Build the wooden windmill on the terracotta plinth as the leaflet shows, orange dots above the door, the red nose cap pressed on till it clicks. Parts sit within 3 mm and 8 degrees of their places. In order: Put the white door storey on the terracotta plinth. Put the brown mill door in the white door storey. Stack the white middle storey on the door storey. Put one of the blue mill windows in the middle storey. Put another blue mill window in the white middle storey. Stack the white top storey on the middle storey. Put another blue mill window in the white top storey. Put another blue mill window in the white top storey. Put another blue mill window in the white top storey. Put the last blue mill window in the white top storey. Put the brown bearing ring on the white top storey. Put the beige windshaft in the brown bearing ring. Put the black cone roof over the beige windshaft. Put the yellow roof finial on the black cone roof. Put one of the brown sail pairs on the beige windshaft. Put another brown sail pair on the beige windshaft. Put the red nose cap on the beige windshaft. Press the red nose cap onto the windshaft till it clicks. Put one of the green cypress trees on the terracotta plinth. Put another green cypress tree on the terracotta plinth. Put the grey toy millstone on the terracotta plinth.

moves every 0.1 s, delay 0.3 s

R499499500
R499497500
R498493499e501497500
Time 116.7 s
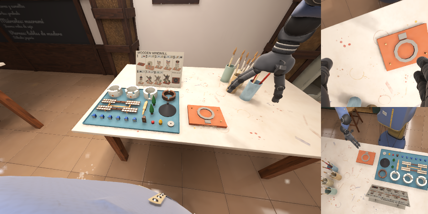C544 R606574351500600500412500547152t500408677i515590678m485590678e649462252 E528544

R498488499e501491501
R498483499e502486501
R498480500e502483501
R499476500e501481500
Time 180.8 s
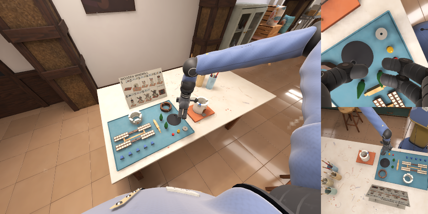C548 R533651370499600502490502401021t500478658i515521660m485521660e633525351 E497547

R458515469500486500500
R459518470500486500500
R461522471499487500500
R462525473499488500500e453521517
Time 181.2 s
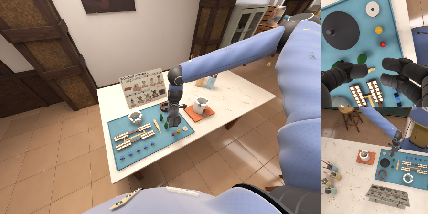C548 R515656357499600501512501401021t500478658i515521660m485521660e614526361 E497547

R464527473500489500500
R466529474500489500500
R469531476500490500500
R477528482500493500500
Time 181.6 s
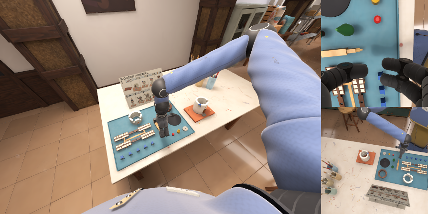C548 R499666344500600500532500405021t500478658i515521660m485521660e593534370 E497547

R485522488500495501500
R493511494
hold
R499499499
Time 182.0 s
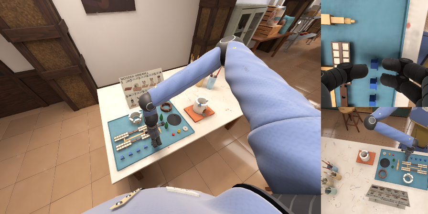C548 R486679335501600500545500411021t500478658i515521660m485521660e574546375 E497547

hold
hold
hold
R500499500
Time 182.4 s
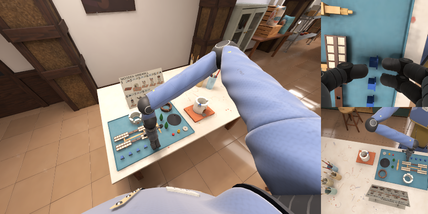C548 R484682333500600500547500412021t500478658i515521660m485521660e572549375 E497547

hold
hold
hold
R500506499500501499500
R500512499e498508501
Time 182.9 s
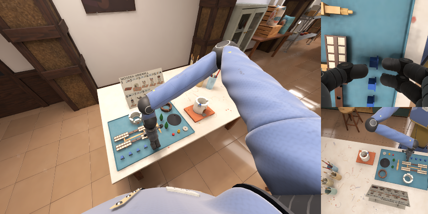C548 R484682334500600500547500412021t500478658i515521660m485521660e573549375 E497547

R499513499500501500500
R499510499
R500505499
hold
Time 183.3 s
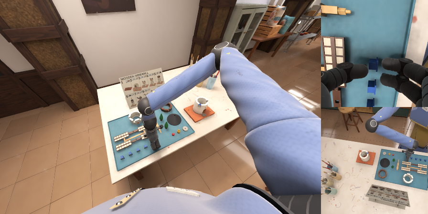C548 R485685334500600500546500411021t500478658i515521660m485521660e572551376 E497547

R499499499
Rt500505500i500495500m500495500
hold
Ri500495500m500495500
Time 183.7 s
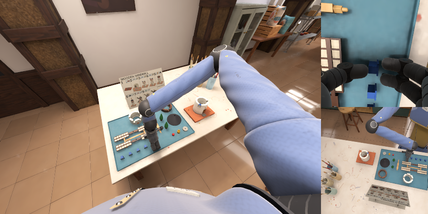C548 R485688334500600500545500411021t500478658i515521660m485521660e572553375 E497547

Rt500503500i500495500m500495500
Rt500498500i500495500m500499500
Rt500499499i500499499m500499499
Rt500502498i500498498m500498498
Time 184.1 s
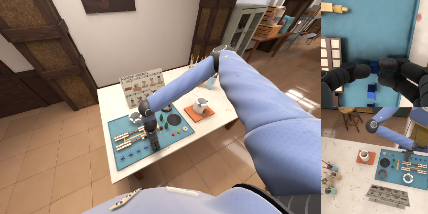C548 R485688334500600500545500411012t500482658i515517660m485517660e572554376 E497547

hold
Rt500504499m500498499
Ri500498499m500497499
Rt500504498
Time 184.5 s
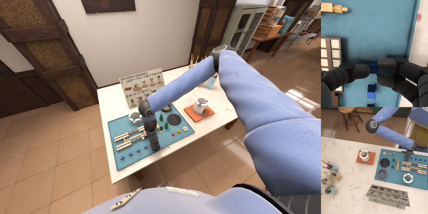C548 R485688334500600500545500411011t500481658i515515660m485515660e572554376 E497547

Rt500505498i500497499m500496499
Ri500496498
R500492499t500506497m500495498
R501480500
R507472505500498500500
R517471512500495500500
R529473519500493499500e539472492
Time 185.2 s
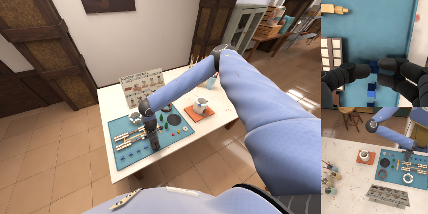C548 R485686334500600500545500411011t500482659i515515660m485515660e572553375 E497547

R537476524500492499500e550472489
R540478528500491500500e555475485
R542479529500490500500
R543482529500489499500
